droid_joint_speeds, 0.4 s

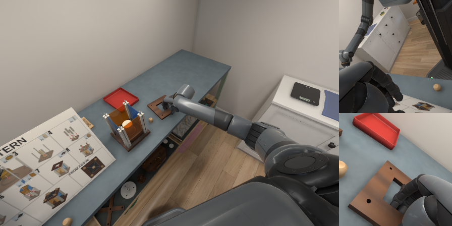R joints 29 43 -41 87 40 -49 19, 646 -220 16, 0 0 -100, 94 34 0, 34, tips 16 21 123, 26 71 124, 6 72 124, -13 40 61. L joints -13 76 27 114 121 -102 -76, 371 402 246, 1 0 -100, 18 98 0, 15, tips 17 -31 124, 25 -63 125, 6 -62 125, -14 -63 121. Torso joints 740. Base. Camera 123 -27 642, 61 -23 -76, -35 -94 0

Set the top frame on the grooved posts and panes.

[0.00, 0.06, 0.04, 0.13, 0.02, -0.10, 0.03, 0.80, 0.000, 0.000, 0.000, 0.000, 0.000, 0.000, 0.000, 0.000, 0.000, 0.000, 0.001, -0.004, -0.01, 0.00, 0.01, 0.00, 0.00, 0.00, 0.00, 0.84, 0.000, 0.000, 0.000, 0.000, 0.000, 0.000, 0.000, 0.000, 0.000, 0.000, 0.000, 0.000, 0.000, 0.000, 0.000, 0.000]
